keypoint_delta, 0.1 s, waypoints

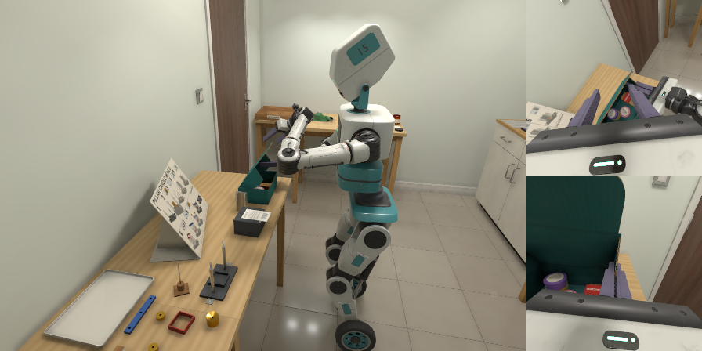R -12 685 1631, -95 15 26, 27 3 96, 2. L 38 506 1520, -55 62 57, 83 31 46, 68. Base. Camera 810, 0 42 91, 100 1 0

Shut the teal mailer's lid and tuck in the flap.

R499499500502504505500504496 L441480511556525486528524525
